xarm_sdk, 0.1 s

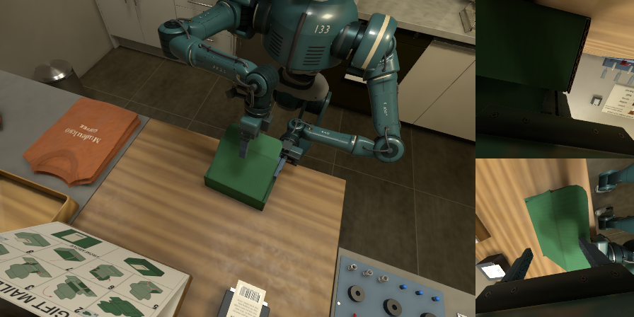R 453 2 1010, 14 1 -99, -99 -2 -14, 90. L 449 100 898, 100 0 -4, 0 100 2, 2. Base. Camera 872 135 1594, -51 -20 -84, -44 90 5
right.set_servo_cartesian([452.9, 1.9, 1009.8, -171.9, 0.2, -88.6])
right.set_gripper_position(695)
left.set_servo_cartesian([448.7, 99.7, 898.3, 151.4, 87.2, 151.3])
left.set_gripper_position(16)
base.move(0.0, 0.0, 0.0)

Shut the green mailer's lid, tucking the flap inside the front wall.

right.set_servo_cartesian([448.9, 0.9, 984.8, -171.9, 0.2, -88.6])
right.set_gripper_position(587)
left.set_servo_cartesian([449.8, 99.6, 897.9, 159.4, 86.2, 159.4])
left.set_gripper_position(0)
base.move(0.1, 0.0, 0.0)
